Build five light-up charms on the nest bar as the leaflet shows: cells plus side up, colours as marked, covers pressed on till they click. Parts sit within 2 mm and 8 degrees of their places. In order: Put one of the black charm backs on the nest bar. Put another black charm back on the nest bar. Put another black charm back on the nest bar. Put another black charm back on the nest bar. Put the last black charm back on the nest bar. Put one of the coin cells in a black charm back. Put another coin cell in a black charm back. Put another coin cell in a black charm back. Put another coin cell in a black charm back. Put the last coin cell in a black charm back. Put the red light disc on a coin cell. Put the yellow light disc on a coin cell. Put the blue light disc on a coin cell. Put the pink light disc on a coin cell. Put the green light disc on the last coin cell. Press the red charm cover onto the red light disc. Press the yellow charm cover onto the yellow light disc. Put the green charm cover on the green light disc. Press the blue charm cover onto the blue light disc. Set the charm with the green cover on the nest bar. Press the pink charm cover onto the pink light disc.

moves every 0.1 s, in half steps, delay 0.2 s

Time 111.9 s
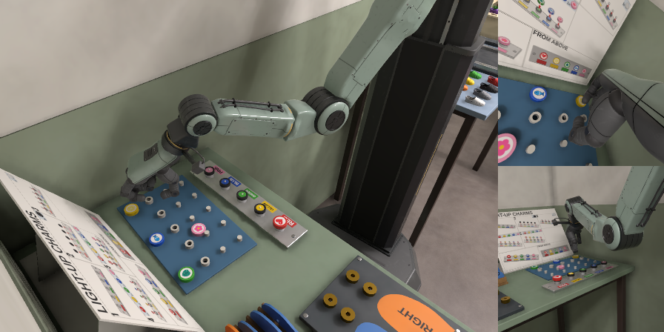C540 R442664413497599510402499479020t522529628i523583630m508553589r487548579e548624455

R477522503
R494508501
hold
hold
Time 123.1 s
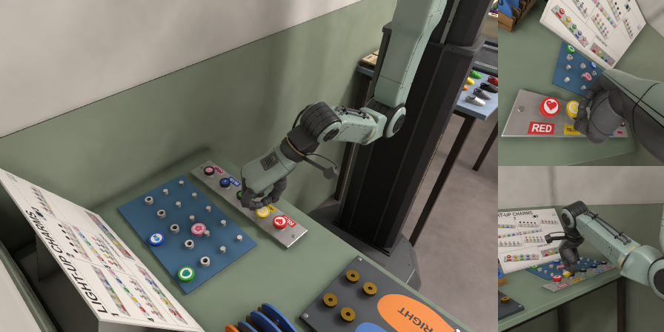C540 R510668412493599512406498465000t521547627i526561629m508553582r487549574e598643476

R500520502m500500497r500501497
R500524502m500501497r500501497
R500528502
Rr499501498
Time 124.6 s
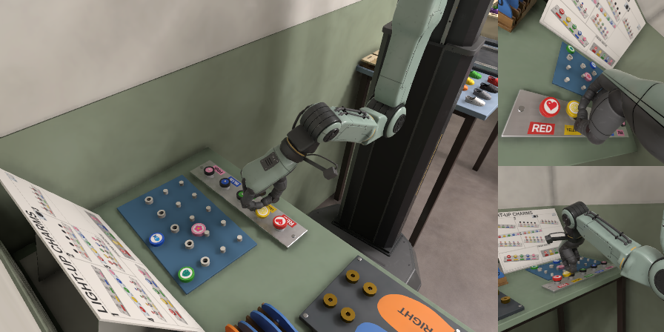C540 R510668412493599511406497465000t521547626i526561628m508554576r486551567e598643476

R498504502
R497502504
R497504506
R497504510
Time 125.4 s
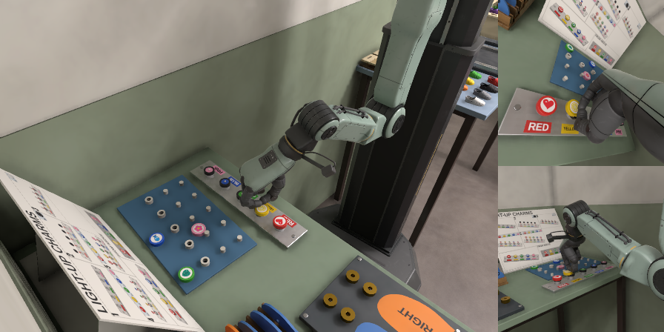C540 R510668413494599512406498465000t521547628i526561629m508554576r486551567e598643476

hold
hold
R499506504
R497506506t501503499i500499500m500501498r500501498
R497506508t501501500i500500501m500500501r500500501
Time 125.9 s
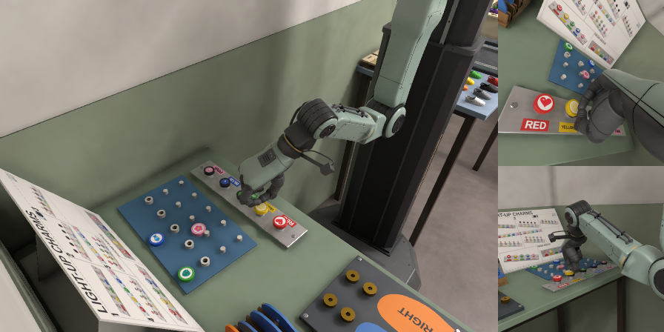C540 R509668415494599512406498465000t521547628i526561629m508554576r486551567e598643477

Ri500501501m500499503r501499503
R499504504t501501500m500499505r501498505
Rm500499504
Rm500499503r500499503
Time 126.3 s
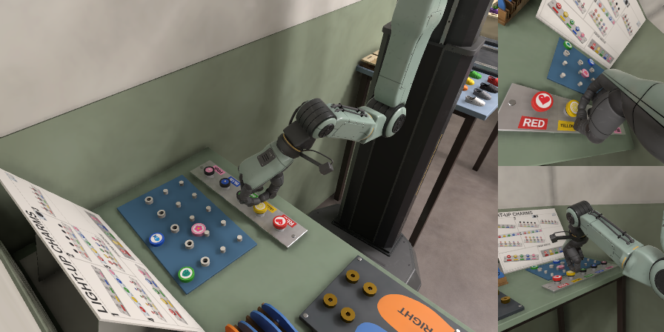C540 R509668416494599512406498465000t522547628i526562630m508554577r486551568e598643477

Rt500501499
Ri500499499m500500501
Rm500500501
hold
R500502502
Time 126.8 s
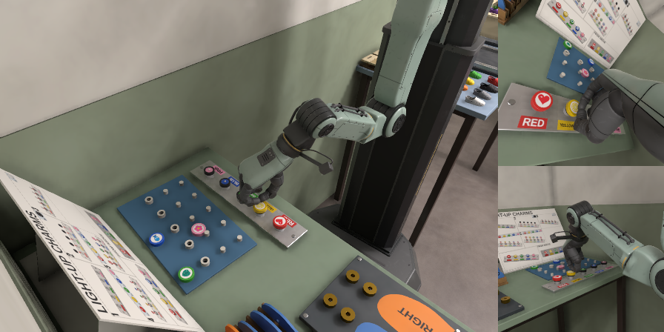C540 R509668416494599512406499465000t522546628i526562630m508553581r487550573e599643477

hold
R500500502
hold
hold
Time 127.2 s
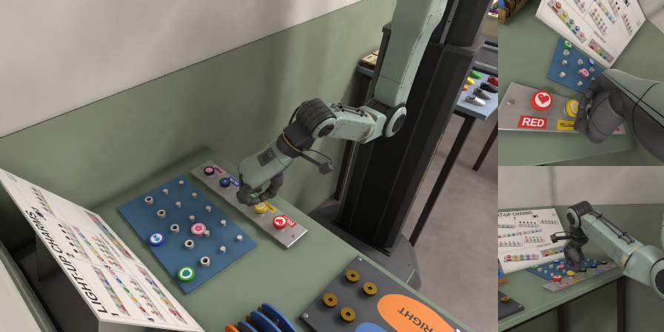C540 R509668416494599512406498465000t522546628i526562630m508552582r487550573e599643478

R500496500
R501492496
R502492486
R503498480
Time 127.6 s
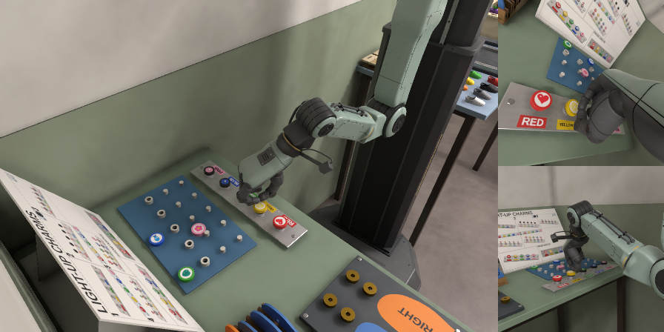C540 R509668416494599512406499465000t522546628i526562630m508552582r487550573e599643477

R504504484
R503508494
R500512500
R500514500
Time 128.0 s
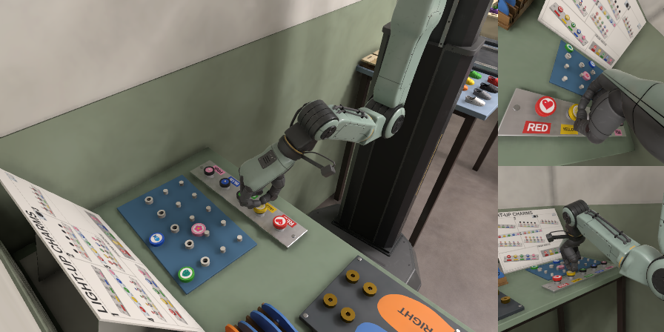C540 R509668413494599512406498465000t522546628i526562630m508552582r487550573e597643476

R502516500
R502520500t501503499i500498500m500500501r500500501
R502520500t501506498i500495499m500500499r500500499
Rt502508498i501494499m500501497r500501497
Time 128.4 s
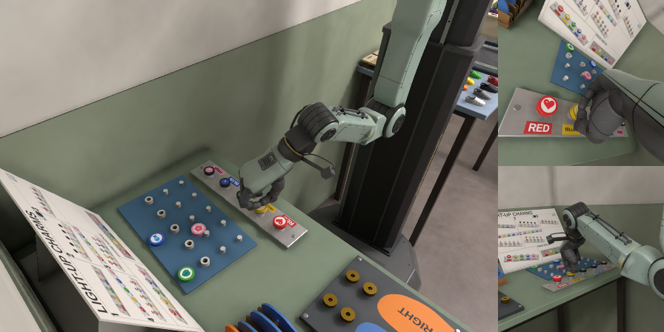C540 R509669413493599512406498465000t522546627i526562629m508552582r487550573e598643476

Rm500500496
Rm500500496r500501497
R504516501t501506497i500495498m500500498
R504504501t501500499i499501500m500500501r500500501
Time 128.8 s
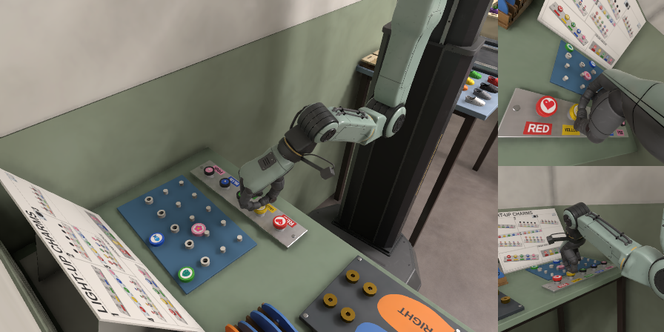C540 R509669413493599511406497465000t522548628i527561629m508553579r487550570e598643477

R504490501t501490502i498513502m500500507r500499506
R502488500500496498500t501484502i497522502m500500507r500497508
R500492502496494497500t500484501i497519501m500500507r500498508
R499496504494496497500t500489500m499500506r500499505
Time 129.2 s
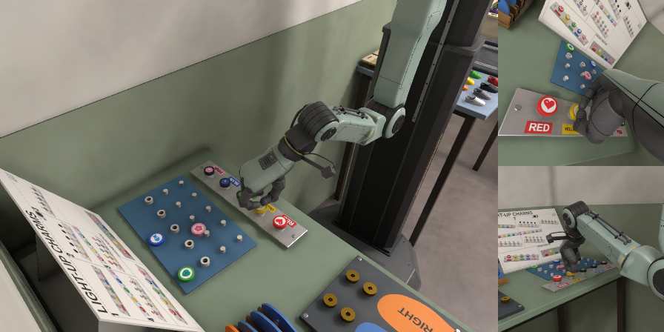C540 R510668413494599512407498465000t523542628i525569630m508552582r487550573e598643476

R500498502492496497500
R500498500492496497500t500498500
R502500500494496497500m500500501
R502500500494494499500
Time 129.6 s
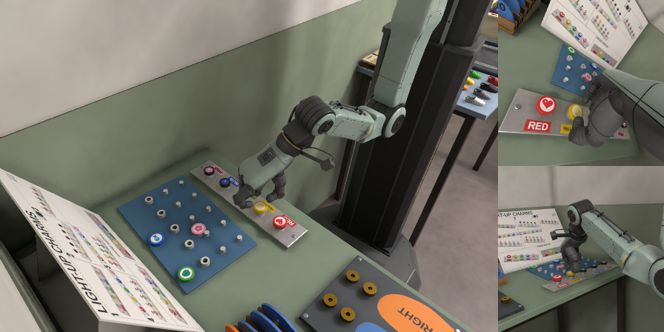C540 R510667413496600507408499461020t523529629i523584630m508552589r487548579e598643477

R500498502492494499500
R500498502492496497500
R502500500494496497500
R500500500496496497500
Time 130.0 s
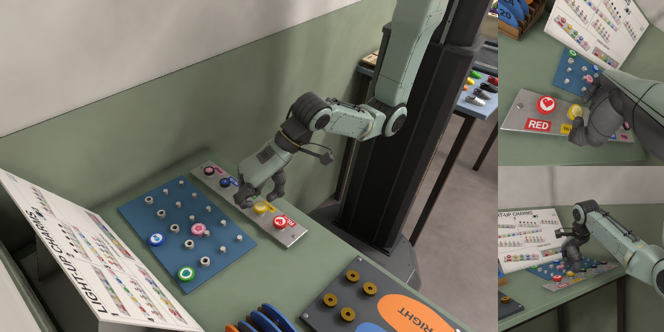C540 R510667413497600502410498457021t522528629i523584630m508552590r487548579e599643478

hold
hold
hold
R500508498
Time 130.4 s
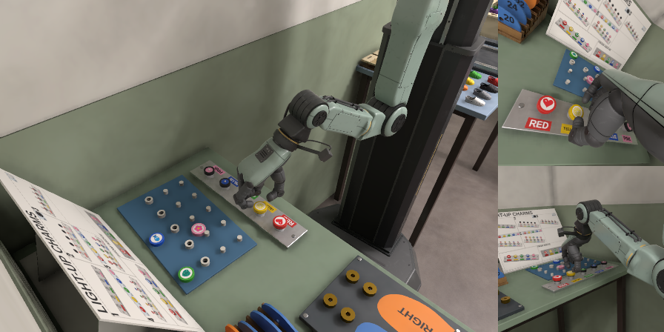C540 R510667413499600499410498456021t522528629i523584630m508552590r487548579e599643479

R501516494
R501516496
R500512498
R500508500
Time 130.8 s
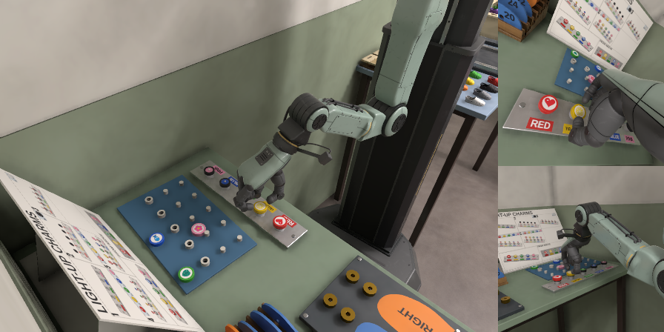C540 R510669412499600499410498456021t522528629i523584630m508552590r487548579e600643479

hold
hold
R500500500t500502500i500498500
Rt500505500i501495500
hold
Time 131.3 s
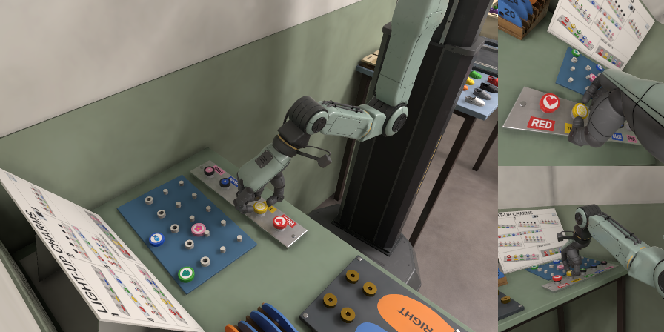C540 R510670412499600499410498456021t522528629i523584630m508552590r487548579e600643479

Ri501495500
Rt500500499i500499499m500500499
Rt500502498i500497498m500500496r500500497
Rr500500496
Rt500504499i500496499m500500496
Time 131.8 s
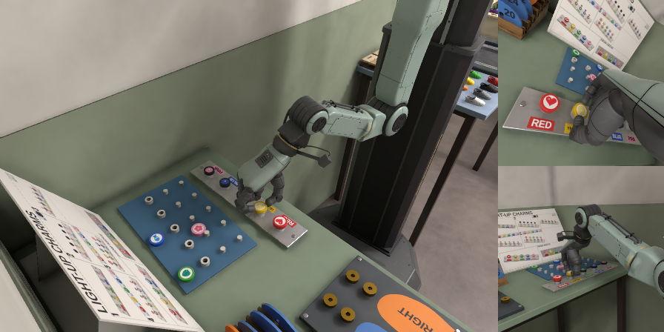C540 R510670412498600499410498456016t522531629i523580631m508552589r487548579e600643479

R500500500500502500500m500500496r500500497
R500500500500512500500r500500497
R500500500500522500500m501500496r500500497
R500502500500528500500m501500496r500501497
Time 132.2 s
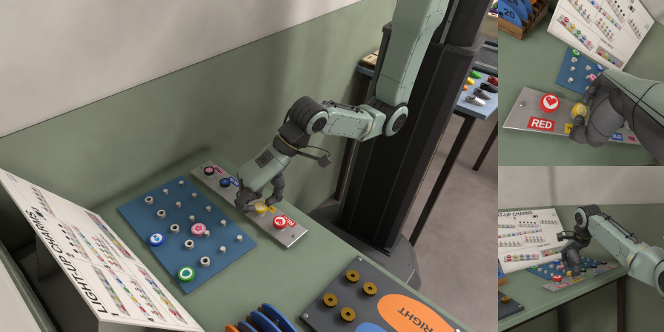C540 R510670412498600499410498456015t522532629i523580630m508553584r487548575e600643479

R502502500500526500500
R502502500500514500500m500501498r500501498
R500502500
Rr500501498
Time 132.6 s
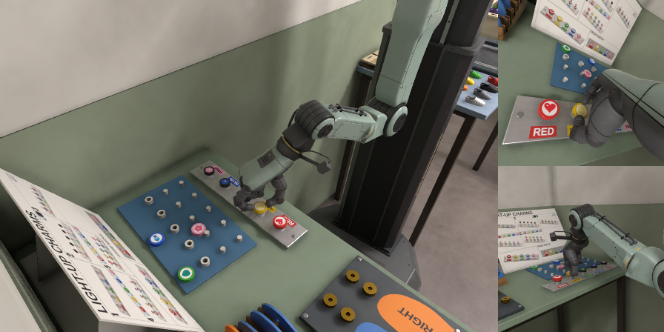C540 R510670412498600499404498474015t522532629i523580630m509553579r487549571e600643478

hold
Rt500502499i500497499
R500500500t500501500i500499500r500500501
Rt500499500i500501500r500499501
R500498500
R500496500
R500482500
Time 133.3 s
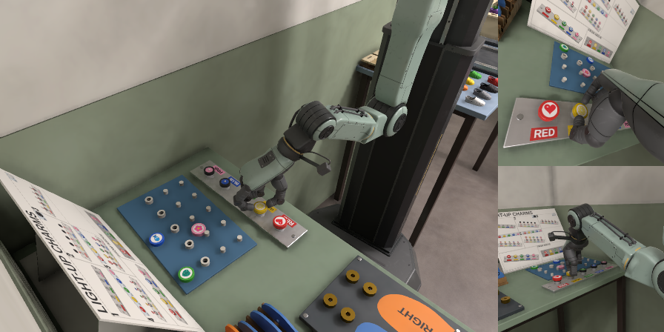C540 R510670412498600499403498475017t522531629i523580630m508554578r487550570e600643478

R496468497500502500500t500498500i500502500m500499504r500499504
R483468479500508500500i499503500m500500507r500499506
R465476459500514500500m500500507r500499507
R448488440502518500500i500501500m499500506r500500505
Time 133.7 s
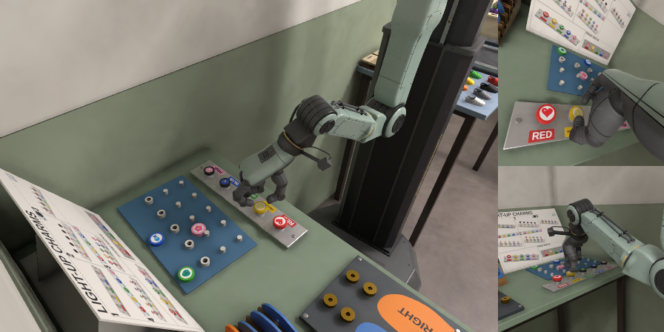C540 R510666412498600499403498477018t522530629i523582630m508553581r487549572e598643477

R434496426502520500500m499499504r500500503
R431498419500522500500m500500503r500500502
R431498417500524500500
R431498419500524502500m500500501
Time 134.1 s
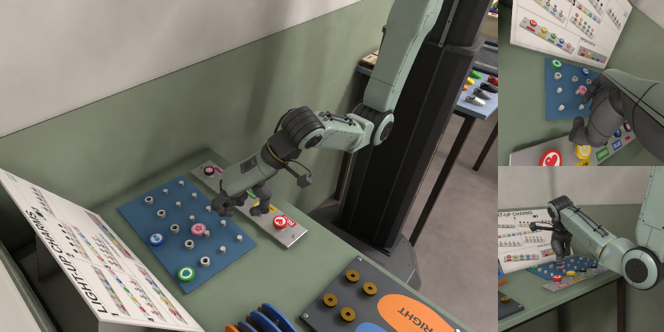C540 R497663398499600500400499491020t522529629i523583630m508552588r487548579e585641464

R432500422500522502500
R439504429498520502500
R445508436498518502500
R452516443500518502500
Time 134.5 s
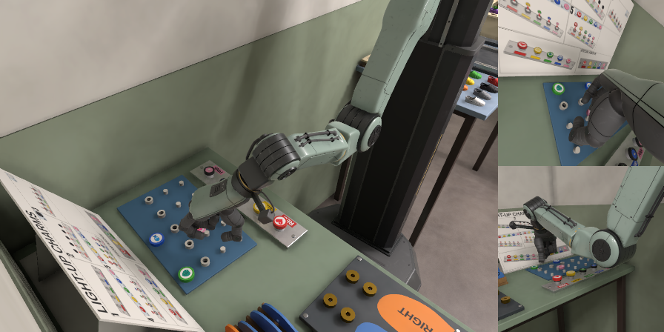C540 R482663380499600501400499509020t522529629i523583630m508552590r487548580e570631445

R460528454500516502500
R472532470498510502500
R488518486498504502500
R498504498
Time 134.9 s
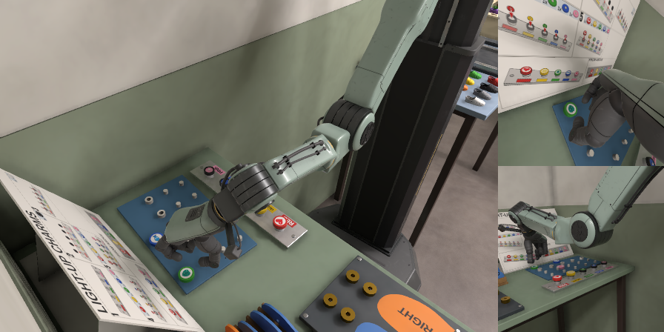C540 R472668369499600501402499521020t522529629i523583630m508552590r487548580e560620432

hold
hold
hold
hold
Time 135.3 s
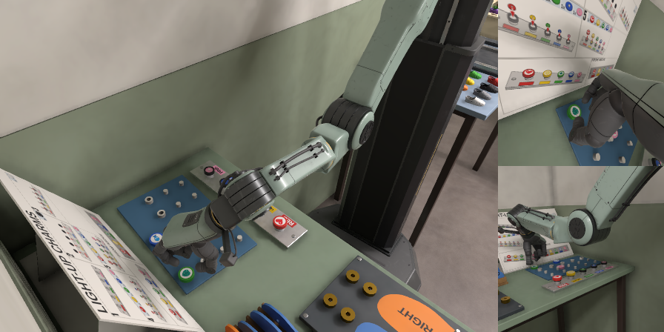C540 R472669368499600501403498522020t522529629i523583630m508552590r487548580e559619430

R500502498
hold
hold
R496510499
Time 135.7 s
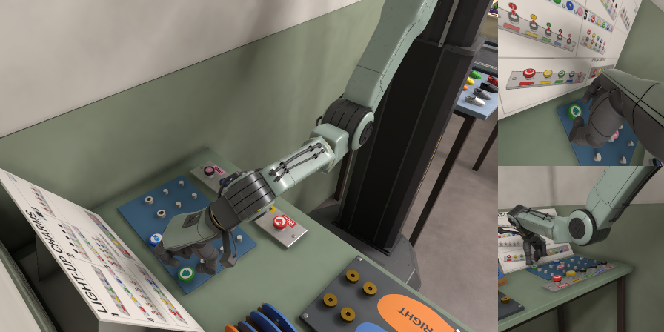C540 R471670367498600500402498522020t522529629i523583630m508552590r487548580e559619430

R490522497
R492526497
R498522500t500502500i500498500
R500514500t500505500i500495500
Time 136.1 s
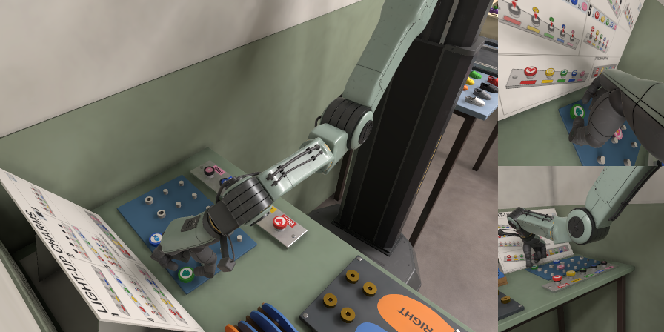C540 R470673367499600501402498522020t522529629i523583630m508552590r487548580e558618429

R500506500
R500502500i501495500
Rt500500499i500499499m500500499r500500499
Ri500498499m500500497r500501497
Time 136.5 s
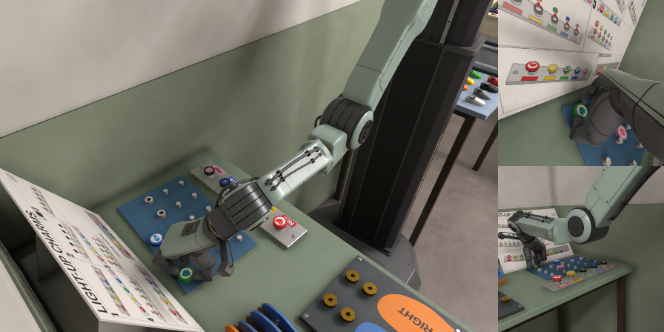C540 R470675367498600500402498522015t522532629i523580631m508552589r487548580e558618429

Ri500499499m500500496r500500497
Rt500502500i500498500m500500496r500500497
Rm500500497r500501497
Rm500500497
R500500500i500497499r500501498
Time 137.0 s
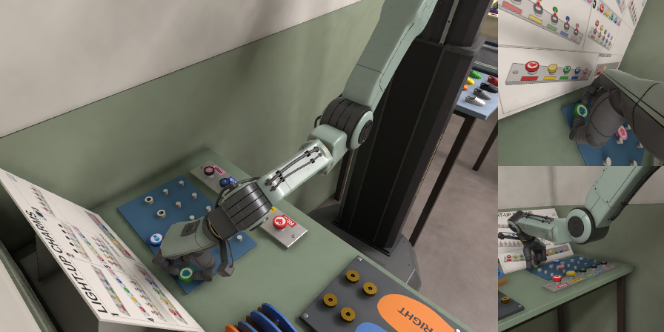C540 R470675367498600500402498522016t522532628i523580630m508552585r487548576e558618429

R500496500
R500492502
R502484502
R505468509
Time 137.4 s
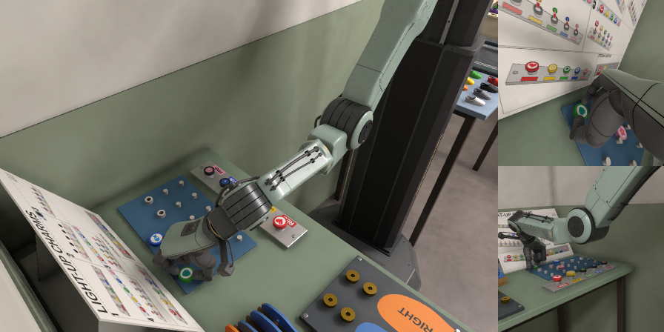C540 R470675367498600500402498522015t522532629i523580631m508552583r487550573e558618429

R509456521
R522464546
R535480568500498500500
R541492583
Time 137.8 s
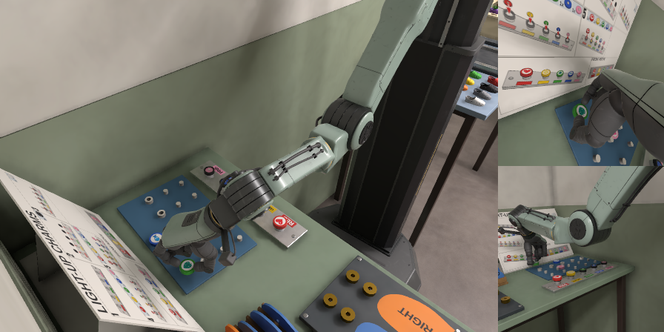C540 R471669369498600500402498522015t522532629i523580631m508552582r487550573e559620431

R544498587500498498500
R546502589502498498500
R546502589502498500500
R546502589
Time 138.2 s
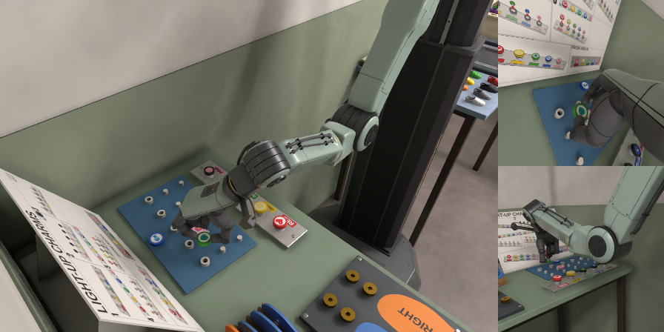C540 R480666386498600500402498520015t522532629i523580631m508552582r487550573e569631445

R546502591502498498500
R546502591
R544502587500498498500
R538500574
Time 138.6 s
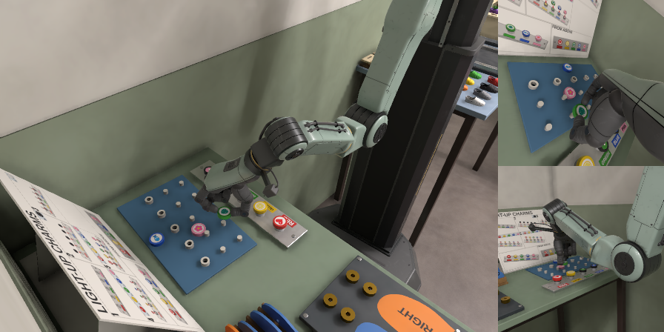C540 R490666406498600500402498519015t522532629i523580631m508552582r487550573e581639460

R528500557502498500500
R516502533
hold
hold
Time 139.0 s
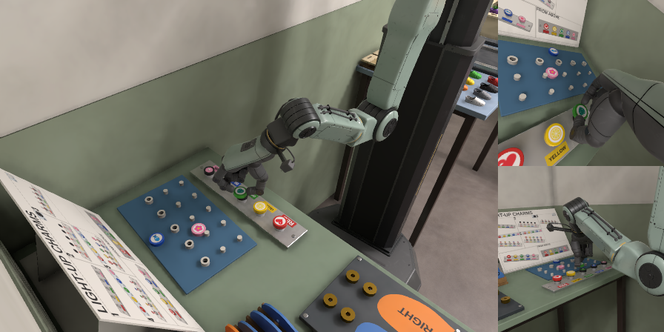C540 R498666422498600500402498517015t522532629i523580631m508552582r487550573e592642472

R500500500
hold
R500508500500502498500
R498518500500504498500
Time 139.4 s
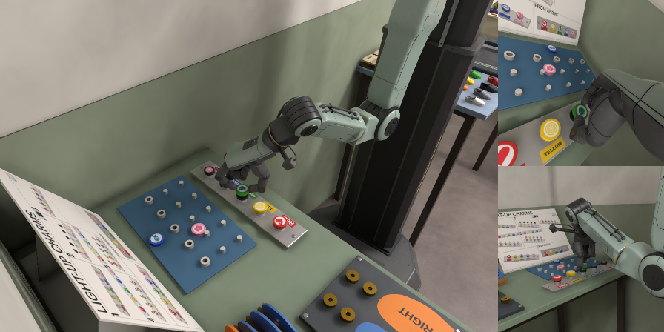C540 R499666424498600500401498517015t522532629i523580631m508552582r487550573e592643473

R498518500
R500514500
R500512500
R500512500
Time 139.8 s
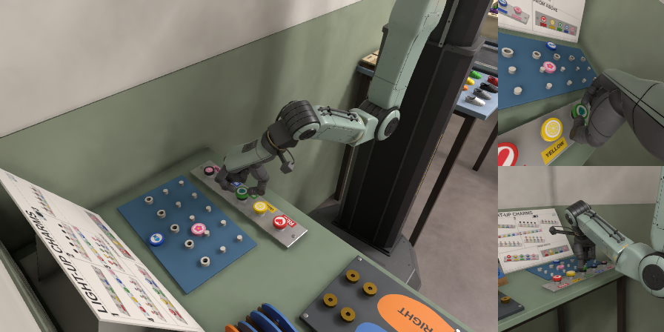C540 R499669424499600501402499519015t522532629i523580631m508552582r487550573e592643473

R500516500
R500522500500500500500
Rt501502500m500500499r500500499
hold
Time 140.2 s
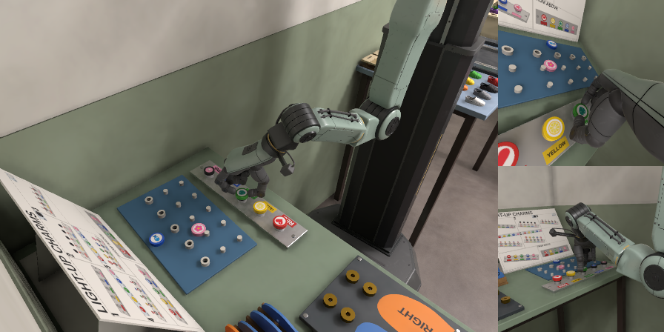C540 R499670424498600500402498519015t522532628i523580630m508552582r487550573e593643473

Rt500503499i501496499m500501498r500500498
Ri501495498m500501497r500501498
Ri501496499
Rt500501500i500498500m500499500r500500501
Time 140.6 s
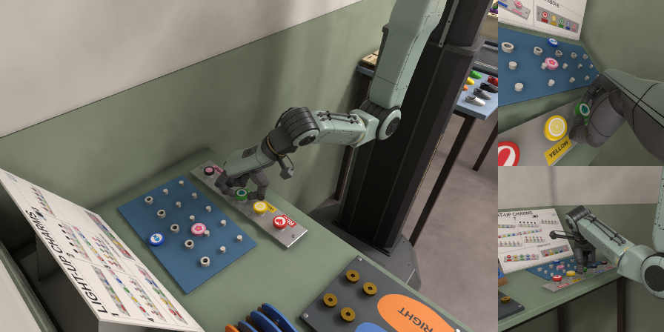C540 R499672424498600500402498519016t523532628i523580630m508553581r487550572e594643474

R500500500t500499500i499500500m500499502
Ri500501500
R500498500i500499500
R500486500i500500499
R498470500t500499500i500501499
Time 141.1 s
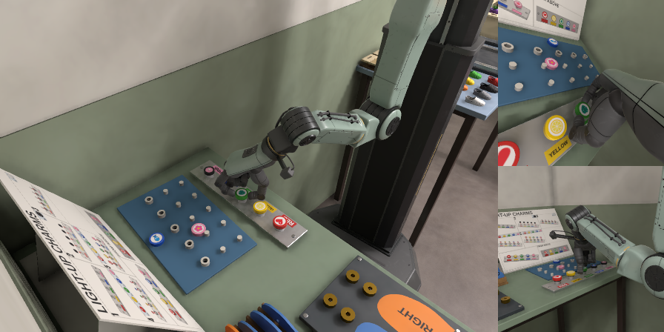C540 R499672424498600500402498519017t523531628i523582631m508552581r487550572e594643474

R483468490500498500500t500498500
R463474475500494500500t500497500i500502500
R441486459500492500500t500499500i500501500
R423494447500490500500m500500504r500499503
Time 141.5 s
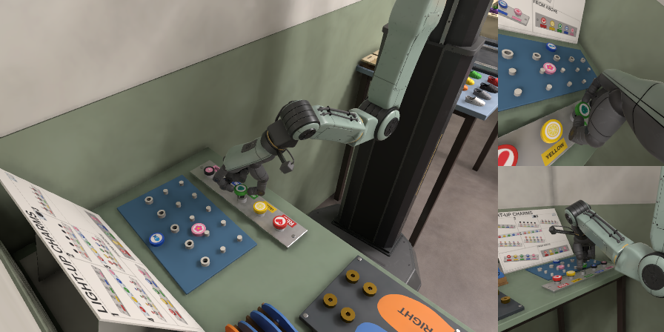C540 R497667423498600500402498518019t523530628i523583630m508552581r487550572e591642472

R415498441500488500500m500500506r500499505
R413498443500488502500m500500506r500499506
R411498441500488502500m500500504
R413500441498490502500
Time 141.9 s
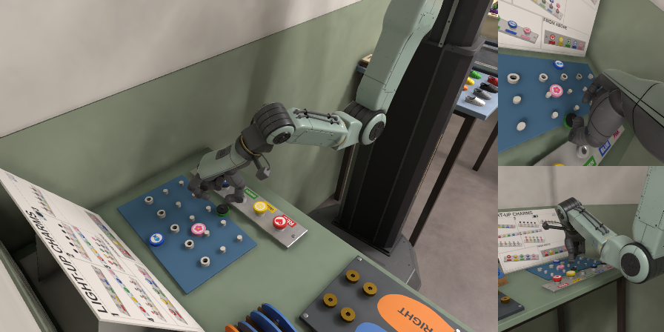C540 R482665412499600501401499511020t522529628i523584630m508552585r487549575e577638462

R413502441498490502500m500500502r500500501
R415508443500488502500m500500501
R430514452498490502500
R451522465498492502500
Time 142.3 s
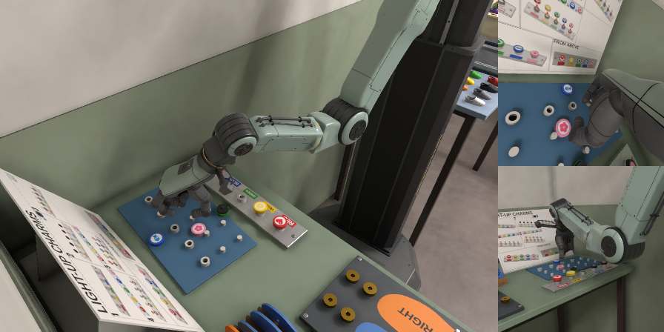C540 R463666399499600501400499503020t522529628i523584630m508552589r487549579e561630451

R473518480
hold
R500500500497500504500
hold
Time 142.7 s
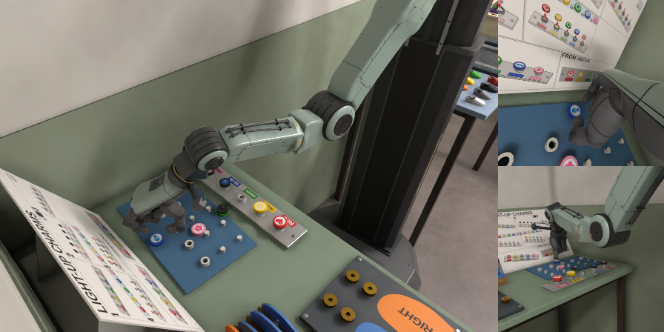C540 R451669391500600501400500496020t522529628i523584630m508552589r487549579e551622445

R500502500
R496510497
R492522497
R492524497
